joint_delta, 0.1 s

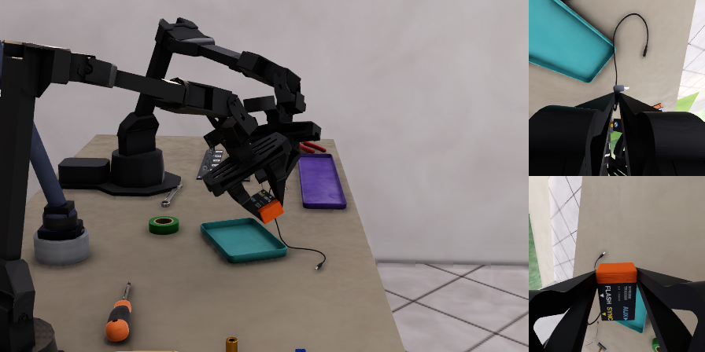R joints 51 10 97 -11 48 -60, 386 -109 141, 37 24 -90, -81 -39 -44, 39. L joints 43 27 72 29 64 -89, 404 33 146, -7 -53 -85, 85 -47 23, 4. Camera 388 -1291 538, -1 96 -28, 100 1 2

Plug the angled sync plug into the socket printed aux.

R493515481468429427490 L499472560640481351496
